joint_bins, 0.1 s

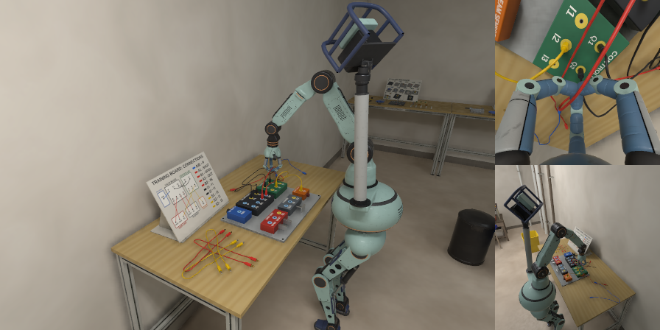R joints -8 21 115 -2 37 3, 424 63 949, 0 0 -100, 99 12 0, 0, tips 0 -7 132, 6 3 133, -7 3 133. Torso joints 290. Base. Camera -302 1486 1661, 49 -78 -39, -85 -53 0

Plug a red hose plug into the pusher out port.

136 128 128 130 127 118 0 128 128 128 128 128 128 128 128 128 128 128 128 128
